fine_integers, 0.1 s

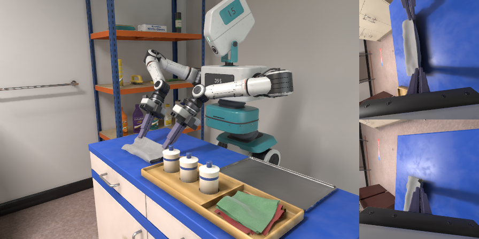R 551 -87 43, 56 15 -81, -82 -2 -57, 2. L 547 105 44, 56 -19 -81, -82 -2 -57, 2. Base. Camera 1114 934 404, -59 -77 -24, -79 61 -1
55122,-8694,4330,-18856,17618,-4448,188,54668,10488,4379,-19020,19735,-8005,194,0,0,0

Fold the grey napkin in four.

54196,-8757,3540,-18753,17534,-4532,0,53728,10467,3566,-18907,19652,-8137,0,6,2,-1
